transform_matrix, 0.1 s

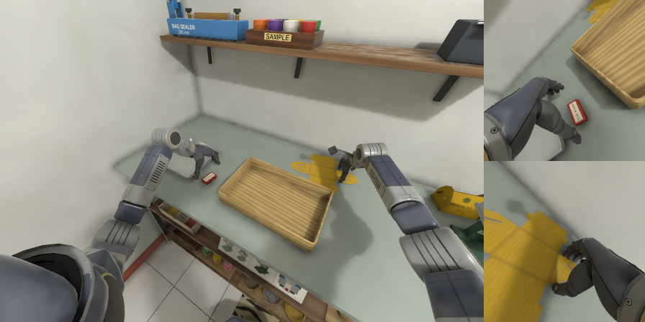R 752 -260 814, 0 0 -100, 99 -14 0, 62, tips 15 10 125, 21 86 126, 4 87 125, -12 88 122, -27 87 110. L 588 293 863, 0 0 -100, -91 42 0, 96, tips 15 12 123, 21 -106 124, 4 -106 125, -13 -107 122, -28 -104 102. Base. Camera 114 22 1372, 73 19 -66, 25 -97 0
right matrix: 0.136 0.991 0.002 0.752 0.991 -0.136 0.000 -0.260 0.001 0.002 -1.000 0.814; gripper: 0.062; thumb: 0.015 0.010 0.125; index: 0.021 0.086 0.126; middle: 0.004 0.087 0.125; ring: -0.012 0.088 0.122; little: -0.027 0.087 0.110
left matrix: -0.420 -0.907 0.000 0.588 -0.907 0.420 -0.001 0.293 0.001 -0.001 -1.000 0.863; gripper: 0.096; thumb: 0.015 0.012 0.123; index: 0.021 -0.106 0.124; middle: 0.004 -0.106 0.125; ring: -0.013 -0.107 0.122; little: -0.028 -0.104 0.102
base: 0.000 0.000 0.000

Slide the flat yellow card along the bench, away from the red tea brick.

right matrix: 0.137 0.991 -0.001 0.751 0.991 -0.137 0.001 -0.262 0.001 -0.001 -1.000 0.810; gripper: 0.061; thumb: 0.016 0.010 0.125; middle: 0.004 0.085 0.125; little: -0.028 0.090 0.109
left matrix: -0.420 -0.907 0.000 0.588 -0.907 0.420 -0.001 0.293 0.001 0.000 -1.000 0.863
